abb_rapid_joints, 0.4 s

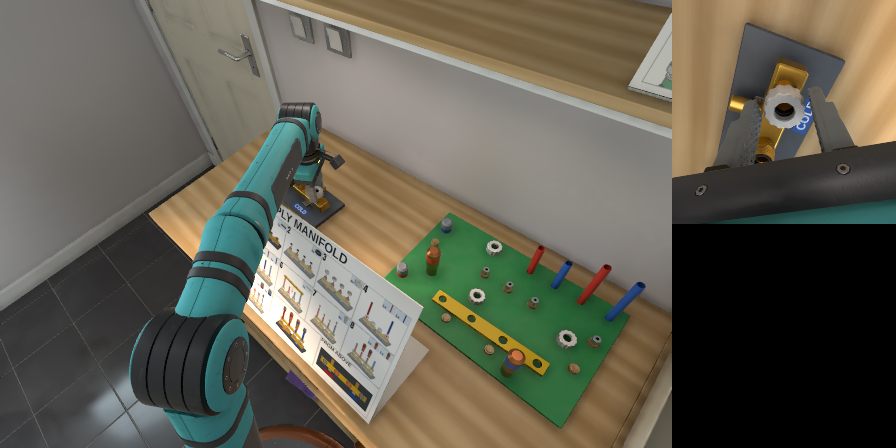R joints -40 13 88 0 79 -84, 616 466 80, 0 0 -100, -83 -56 0, 43. Base. Camera 269 -177 833, 32 54 -78, 76 -64 -13
MoveAbsJ [-40.1,12.5,87.8,-0.2,79.3,-84.3], vmax, fine, tool0;
g_MoveTo 43.0;
Set_base [0.0,0.0,0.0];

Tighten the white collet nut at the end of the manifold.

MoveAbsJ [-39.9,12.5,87.9,0.1,79.2,-140.7], vmax, fine, tool0;
